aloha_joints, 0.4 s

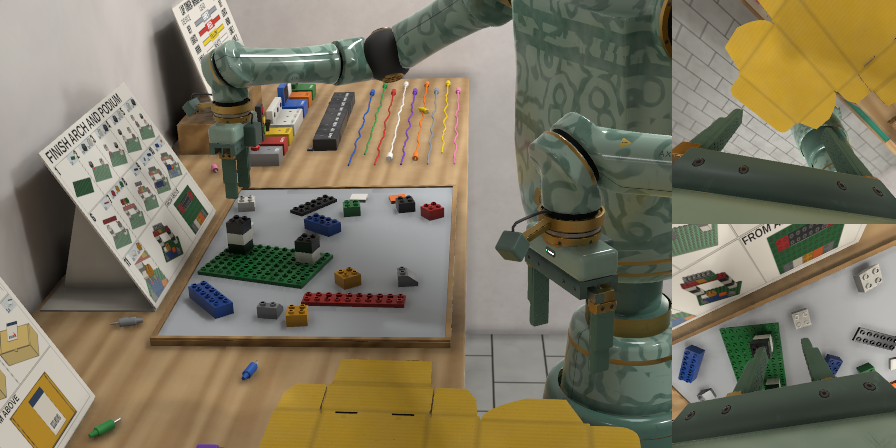R joints 35 52 -22 81 96 -118 83, 467 -477 119, 2 0 -100, -61 -79 -1, 48. L joints 44 75 -54 133 105 -106 88, 318 320 168, 0 0 -100, -1 -100 0, 110. Torso joints 387. Base. Camera 905 1207 736, -32 -87 -37, -93 36 -6
[0.761, 1.313, -0.945, 2.326, 1.837, -1.853, 1.529, 1.00, 0.617, 0.914, -0.390, 1.406, 1.673, -2.063, 1.457, 0.43, 0.387, 0.000, 0.000, 0.000]

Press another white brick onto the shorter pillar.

[0.761, 1.312, -0.945, 2.326, 1.837, -1.854, 1.529, 1.00, 0.528, 1.001, -0.278, 1.214, 1.635, -1.923, 0.936, 0.43, 0.387, 0.000, 0.000, 0.000]
